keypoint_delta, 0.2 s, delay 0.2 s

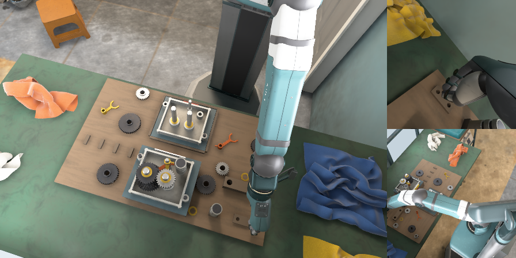R 202 785 55, 0 100 -1, -6 -1 -100, 0, tips 16 38 124, 23 51 125, 6 55 125. Base. Camera 858, 3 92 40, 100 -3 0

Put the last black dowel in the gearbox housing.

R454454565501500497499500506t500506498i500498499m500496498 B500500500
